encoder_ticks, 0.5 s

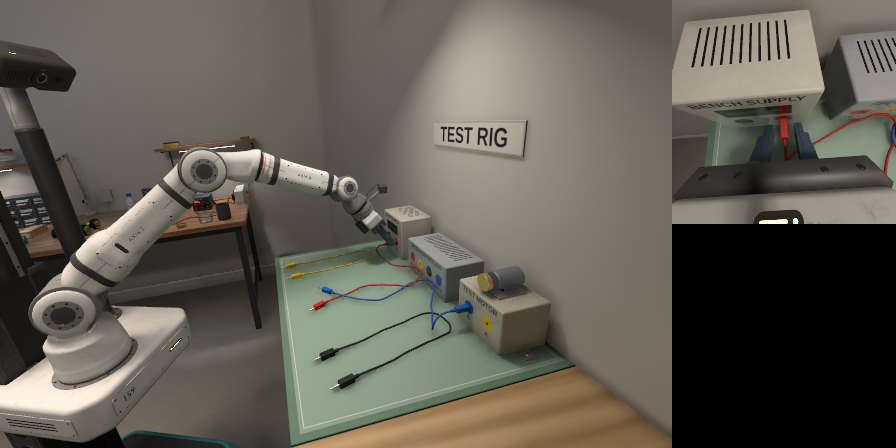R joints -36 48 66 -15 32 23, 732 444 61, 55 22 -81, 39 -92 1, 28. Torso joints 362. Camera 760 -465 442, -19 92 -33, 98 17 -9
1643,2591,2794,1878,2412,2308,28,362

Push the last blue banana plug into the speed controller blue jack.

1685,2471,2936,2136,2376,1906,28,362
